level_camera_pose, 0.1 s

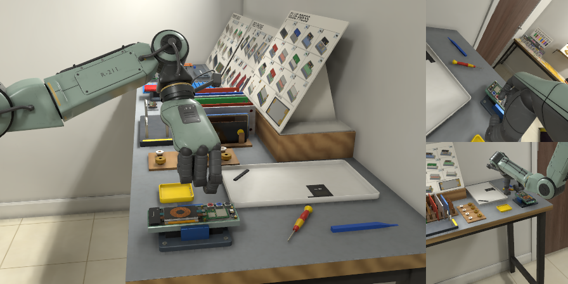R -24 366 741, -2 100 3, 39 4 -92, 24, tips 22 26 128, 22 87 130, 8 52 89, -14 48 80. Base. Camera 425, 0 35 94, 100 0 0
R494592435498600503539504408024t500500500i500500500m500500500r500500500 B500500500

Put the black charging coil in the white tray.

R488593424499600501524501403024i499501500
